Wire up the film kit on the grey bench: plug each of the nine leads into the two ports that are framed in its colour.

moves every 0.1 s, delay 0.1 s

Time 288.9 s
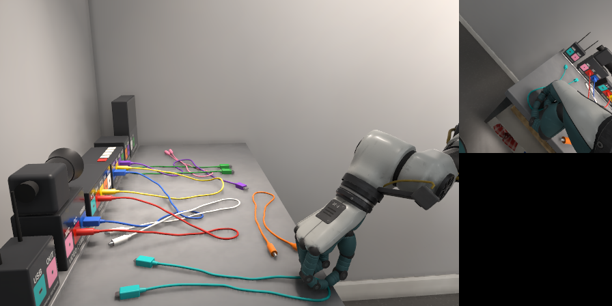C516 R536589371500600500407500462000t518539607i519551609m506545562r489544555l478542550e626540424

hold
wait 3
R499500498
hold
hold
hold
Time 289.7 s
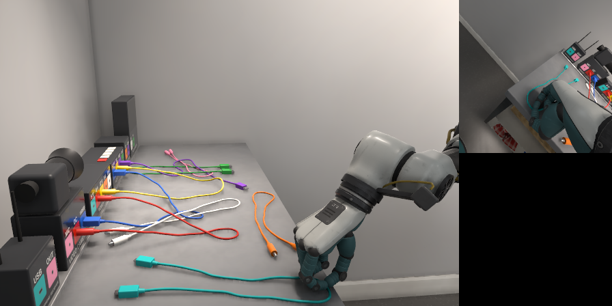C516 R536589371500600500407500462000t518539607i519551609m506545562r489544555l478542550e626541424

hold
Rt502515489i504484487m500500501r500499501l500500501
Rt501507494i501495493m500499505r500498504
Rt500495499i499509498m500499509r500497508l501497505
Rt500490500i498515499m500499510r500498509l501498505
Rt500488502i498515501
Rt500492501i499508501r500499503l501500502
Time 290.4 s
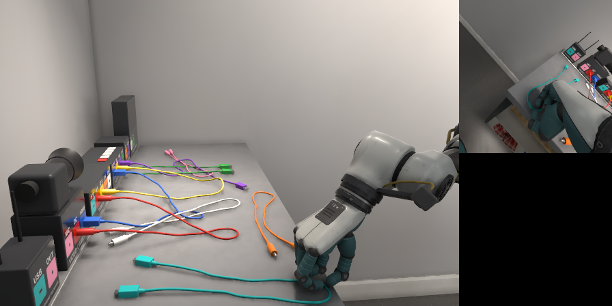C516 R536589371500600500407500462008t518530606i518564607m506543573r490540565l478540556e626541424

Rt500498500m500500502r500500501l500500502
Rm500500501
R500498499l500500502
R500496499
R500492499
R500486499l501500501
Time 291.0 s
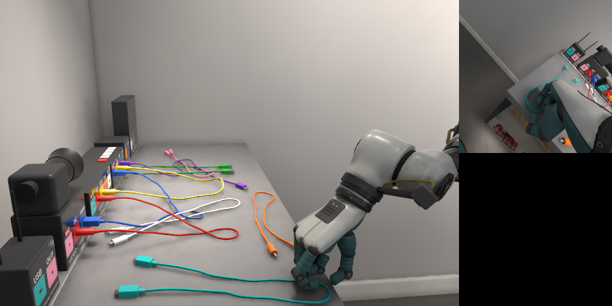C516 R536587371500600500407500462011t518528606i517566608m506543574r490540566l478539558e626540424

R499479499500501500500
R498473500500503500500
R495473503498509499500
R489477508496517498500
R484484513494526499500
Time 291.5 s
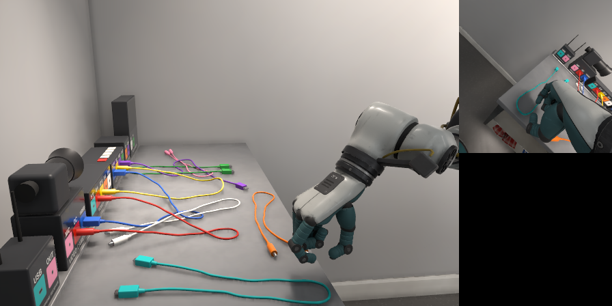C516 R534575373501600496403500476011t518528606i517566608m506543574r490540566l479539559e621539428

R479489516492533499500
R477492518491537500500
R475492519490540502500
R475492520490542504500
R474492520491543506500
